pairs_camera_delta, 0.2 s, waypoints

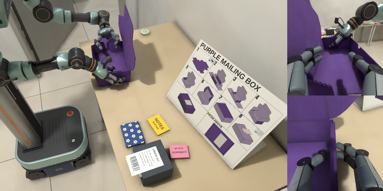R -111 -82 1110, 73 32 60, 22 73 -65, 7, tips 0 -15 143, 12 10 146, -12 9 146. L -181 -256 1188, 22 80 -56, -97 23 -6, 63, tips 0 41 145, 12 -39 146, -12 -40 147. Base. Camera 1623, -1 -65 -76

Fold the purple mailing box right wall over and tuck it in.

R: position x=-2 y=-1 z=+0 rotation rx=+0.1 ry=+0.1 rz=-0.1 grip=-7 thumb thumb_x=+0 thumb_y=+3 thumb_z=-1 index index_x=+0 index_y=-2 index_z=-1 middle middle_x=+0 middle_y=-2 middle_z=-1 | L: position x=-1 y=+0 z=+0 rotation rx=+0.1 ry=+0.0 rz=+0.0 grip=+1 thumb thumb_x=+0 thumb_y=+0 thumb_z=+0 index index_x=+0 index_y=+0 index_z=+0 middle middle_x=+0 middle_y=+0 middle_z=+0 | base forward=+0 left=+0 turn_left=+0.0
